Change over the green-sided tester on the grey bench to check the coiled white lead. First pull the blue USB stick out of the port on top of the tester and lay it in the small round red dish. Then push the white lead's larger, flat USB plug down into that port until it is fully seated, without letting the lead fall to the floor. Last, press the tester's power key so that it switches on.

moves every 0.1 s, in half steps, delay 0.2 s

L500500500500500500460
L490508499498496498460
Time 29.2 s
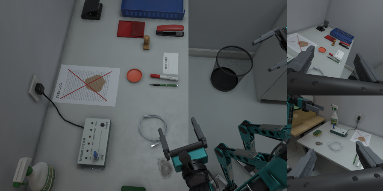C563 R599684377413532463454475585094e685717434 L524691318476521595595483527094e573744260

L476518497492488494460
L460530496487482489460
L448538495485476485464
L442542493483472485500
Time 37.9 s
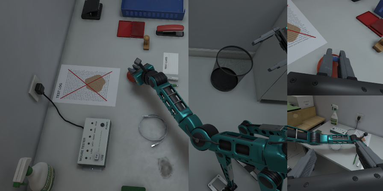C563 R599684377413532463454475585094e685717434 L485766417447557563577500564017e555730321

L500500500500500500509
L502502500
L506506494
L509510487
L509514485
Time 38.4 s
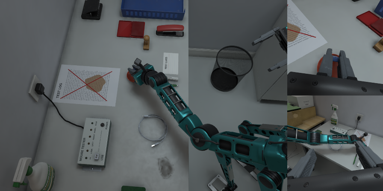C563 R599684377413532463454475585094e685717434 L485766417447557563577500564017e555730321

L509518487498500498509
L509522487
L507520490
L507522490
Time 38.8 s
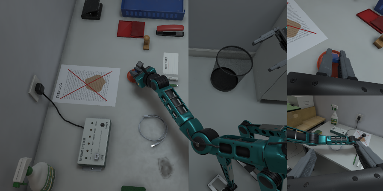C563 R599684377413532463454475585094e685717434 L487768415447557563577500564018e555733318

L506520494500500500510
L502512496500500500509
L500502500
hold
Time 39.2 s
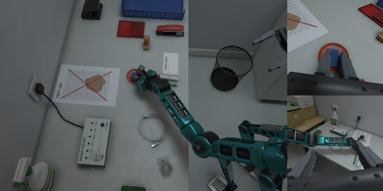C563 R599684377413532463454475585094e685717434 L489773412447557563577500564027e557735316

hold
hold
hold
L500482500
L502464498498500502488
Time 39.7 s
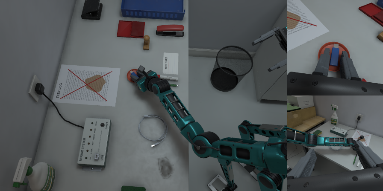C563 R599684377413532463454475585094e685717434 L489773412447557563577500564027e557735316

L503454488490502507500
L507452474481506511500
L513452453467514520500
L518456435453518527500
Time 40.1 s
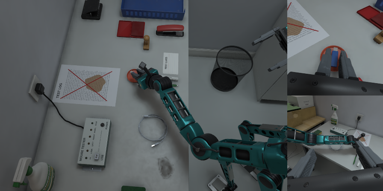C563 R599684377413532463454475585094e685717434 L490765410446559560577506563016e555735313

L522468427446520529500
L522478425441524527500
L522486425441524523500
L522490425441524521500
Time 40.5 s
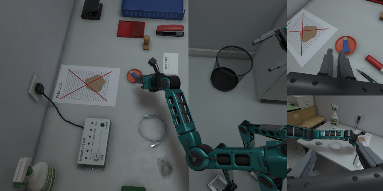C563 R599684377413532463454475585094e685717434 L494756396441566546580541544015e549731303

L522494423439526519500
L522498423439526517500e486478467
L522500425439526513500
L524502425438526509500
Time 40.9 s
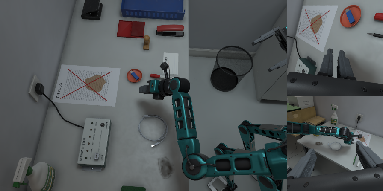C563 R599684377413532463454475585094e685717434 L499754379436572526576565504015e544725294

L524504423438528505500
L524508423438528501500e486466473
L524510425438528499500e485462477
L524512425438528497500e485460479
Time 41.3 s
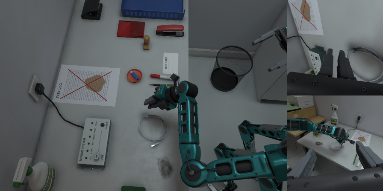C563 R599684377413532463454475585094e685717434 L503754365434575508568564464015e542720287

L524516423438528493500e489464481
L524518423439526491500e491466482
L524522427441524489500e493474486
L522526433445522487500e495482488
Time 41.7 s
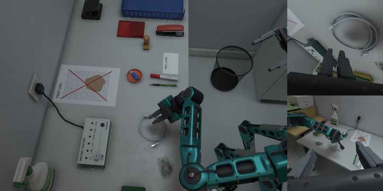C563 R599684377413532463454475585094e685717434 L508757348434575488556537426015e539711282

L517522449459518488500e498488492
L510514465473512491500e498490496
L505508482486504495500e498494500
L502502496e498496502
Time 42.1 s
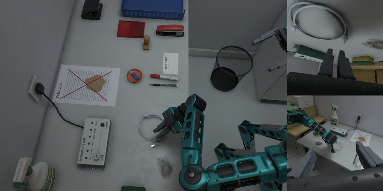C563 R599684377413532463454475585094e685717434 L513762333437571469543499410015e538707279

hold
hold
L494512496
L488524493500498500500
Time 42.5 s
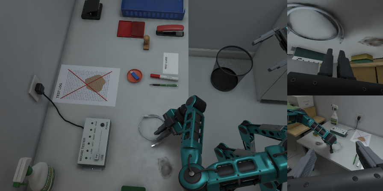C563 R599684377413532463454475585094e685717434 L514762332437571467542495409015e537706279

L485530491500496500500
L486530493500496500500
L490526495
L496520498
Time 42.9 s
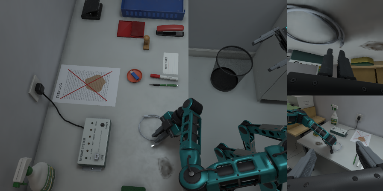C563 R599684377413532463454475585094e685717434 L511768330438571466544494410015e538707279

L502516500
L502512500
L502512500
hold
